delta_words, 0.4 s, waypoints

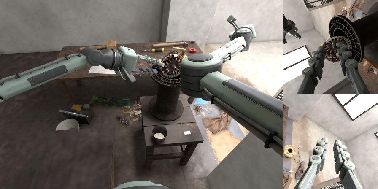R 477 305 729, 48 20 85, 74 -62 -27, 15. L 51 348 489, 79 45 41, -43 89 -15, 27. Camera 1091, 0 71 70, 100 0 0

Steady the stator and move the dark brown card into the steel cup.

R left 41 up 4 near 13 tipnear 8 ccw 17 tipright 22 L right 15 down 18 away 12 tipaway 3 ccw 5 tipright 9
